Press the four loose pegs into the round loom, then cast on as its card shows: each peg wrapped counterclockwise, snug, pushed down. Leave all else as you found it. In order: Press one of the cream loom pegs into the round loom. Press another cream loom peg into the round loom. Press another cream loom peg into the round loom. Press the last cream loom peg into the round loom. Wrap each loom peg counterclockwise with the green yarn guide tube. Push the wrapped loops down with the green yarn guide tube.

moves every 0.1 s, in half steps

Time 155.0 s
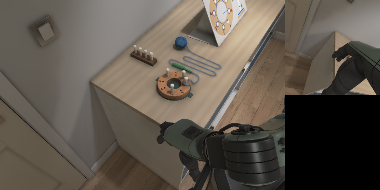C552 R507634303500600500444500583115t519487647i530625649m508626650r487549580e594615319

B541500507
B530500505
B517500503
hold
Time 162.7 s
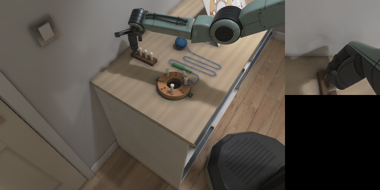C552 R472669466500600500481500598001t520543648i531560650m508566650r487549576e559601399

Rm500495498r500500497
Rt500508498r500500497
R500496500r500501497
R500482500r500501497
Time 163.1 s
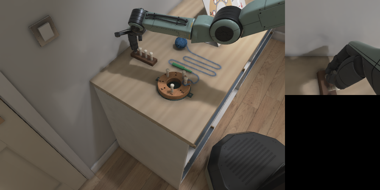C552 R472669466500600500481500598001t519543648i531560650m508566650r487549572e559601399

R502462499
R502442496r500501497
R505430490t501509497
R513424480502498499500t501511496i499495498m500494497
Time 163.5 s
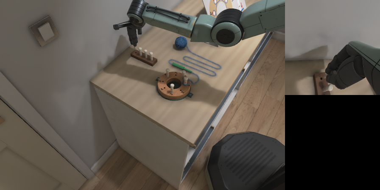C552 R473657465499600500481500598000t519543648i531560650m508566650r487550569e561604398

R521426470502496499500t501512496m500493497r499501499
R532448456499494498500
R540476444499490498500r500501499
R545492433502488499500
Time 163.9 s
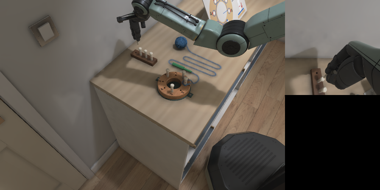C552 R479646456499600501476499597000t520544648i531559650m509566650r486552568e567613393

R552496425502488499500
R557500419501486497500
R559502413501484497500
R562502411501484497500
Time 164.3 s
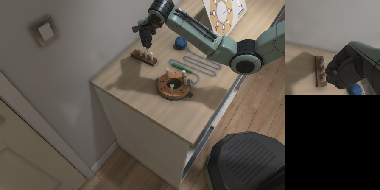C552 R491645438499600503466497594000t520544648i531559650m509566650r486552567e579627383

R562502411499484498500
R561502409499484498500
R561502409502484499500
R564502410502484499500
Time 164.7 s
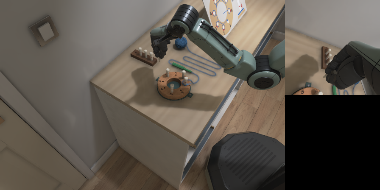C552 R505645419498600504455495589000t520544648i531559650m509566650r486552567e593636373

R562500411501484497500
R562502411501484497500
R560504412501484497500
R556512417499484498500
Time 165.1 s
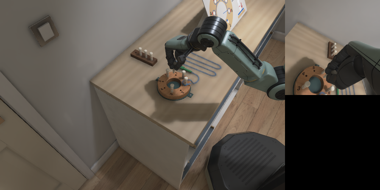C552 R519645400498600506444494583000t520544648i531559650m509566650r486552567e608642365

R537536443499490498500
R519560474499496498500
R506560491499498498500t502512497i498497499m499492496
R501546497
